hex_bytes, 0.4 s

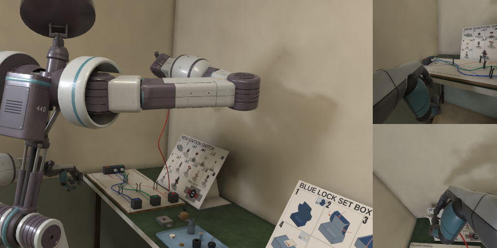R -80 181 1825, -37 66 65, 91 11 41, 1, tips 25 42 134, 28 71 136, 9 56 78. L -507 670 1825, 57 82 4, -32 26 -91, 10, tips 24 -37 134, 26 -79 136, 9 -54 93. Base. Camera 1481, 1 17 99, 100 -6 0

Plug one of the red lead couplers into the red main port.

8DB7E9A26800800800FFF7F38017FD800800800800800800800800800800800800EB0800800800800800800800800800800800800
